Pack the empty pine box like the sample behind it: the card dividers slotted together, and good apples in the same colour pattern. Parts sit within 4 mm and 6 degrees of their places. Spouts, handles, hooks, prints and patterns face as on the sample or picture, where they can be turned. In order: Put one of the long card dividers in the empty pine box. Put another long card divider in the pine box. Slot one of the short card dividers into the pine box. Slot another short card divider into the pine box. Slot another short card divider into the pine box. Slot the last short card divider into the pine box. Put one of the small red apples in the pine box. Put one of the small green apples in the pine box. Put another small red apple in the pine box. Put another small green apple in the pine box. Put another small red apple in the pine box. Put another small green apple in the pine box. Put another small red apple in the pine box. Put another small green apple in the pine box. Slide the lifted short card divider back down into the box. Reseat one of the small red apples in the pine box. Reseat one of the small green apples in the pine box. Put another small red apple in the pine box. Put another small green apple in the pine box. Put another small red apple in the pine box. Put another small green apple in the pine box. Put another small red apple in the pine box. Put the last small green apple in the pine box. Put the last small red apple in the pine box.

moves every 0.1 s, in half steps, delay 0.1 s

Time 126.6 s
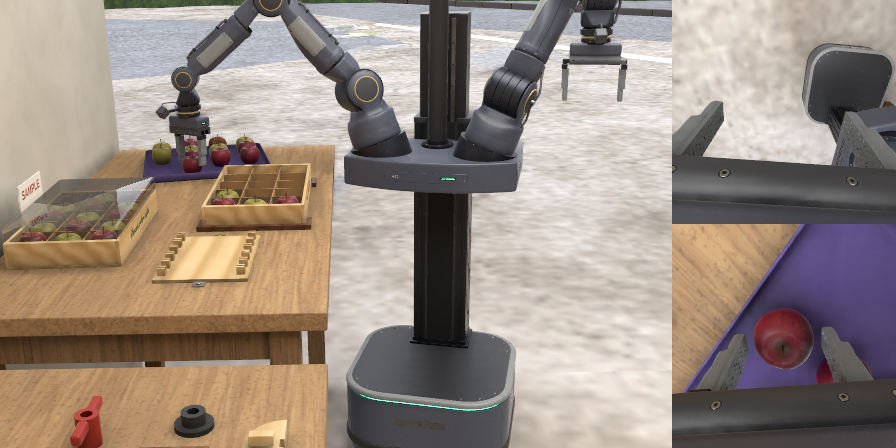C517 R397631814500600500419500559068e456522815 L644580734500600500404500527110e651512811

hold
hold
R502498500500500500480
hold
hold
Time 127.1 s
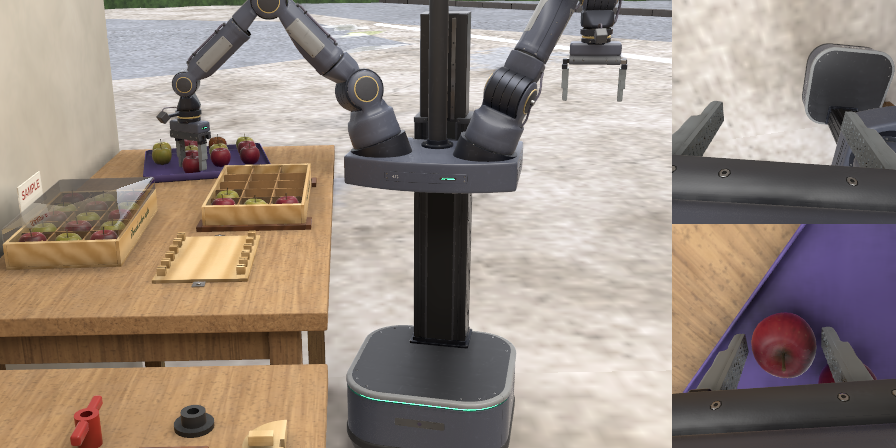C517 R397634814500600500419500559068e455522815 L644580734500600500404500527110e651512811

hold
hold
hold
R500500500500500500494
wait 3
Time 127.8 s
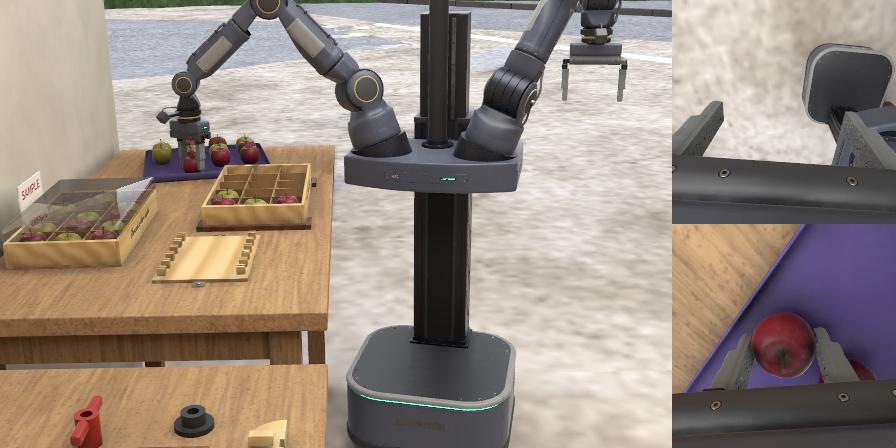C517 R397634814500600500419500559053e455523815 L644580734500600500404500527110e651512811

R502476500
R505454497
R516436474
R530438450
R545452424500502500500
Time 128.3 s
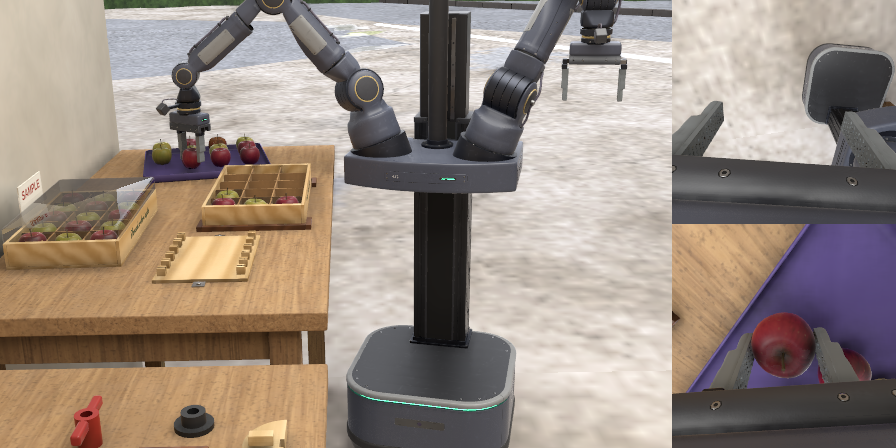C517 R398626813500600500419500559053e459519815 L644580734500600500404500527110e651512811

R555468410500506500500
R559482402500506500500
R559486398498506500500
R559490402498506500500
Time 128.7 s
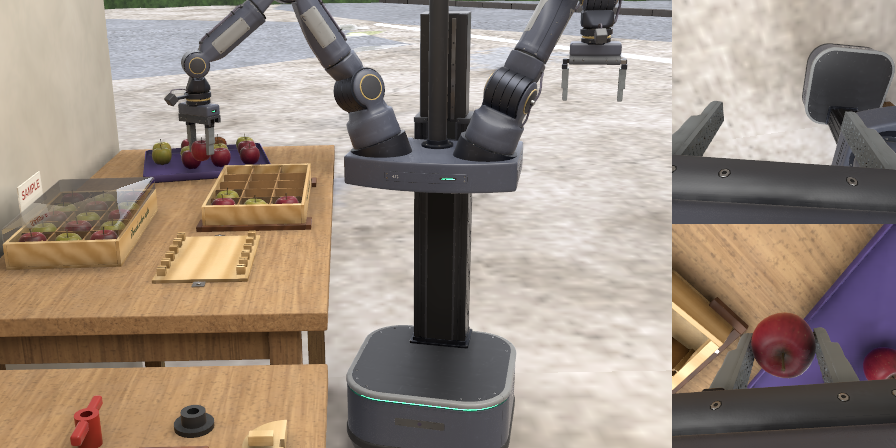C517 R407619798500600500421499561053e468513814 L644580734500600500404500527110e651512811

R561488400498506500500
R559488400500506500500
R559488400500506500500
R559490400500506500500
